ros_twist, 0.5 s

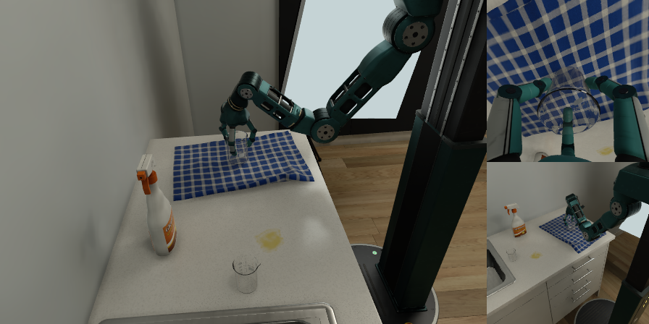R 550 -88 71, 0 0 -100, -71 70 0, 62, tips 0 -38 152, 34 20 152, -36 21 152. Camera 548 929 688, -1 -83 -56, -100 5 -5

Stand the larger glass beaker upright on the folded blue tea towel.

twist: {linear: {x: 0.000, y: 0.000, z: -0.019}, angular: {x: 0.00, y: 0.00, z: 0.00}}
gripper: {position: 0.048}
thumb: {thumb_x: 0.000, thumb_y: 0.000, thumb_z: 0.000}
index: {index_x: 0.000, index_y: 0.000, index_z: 0.000}
middle: {middle_x: 0.000, middle_y: 0.000, middle_z: 0.000}
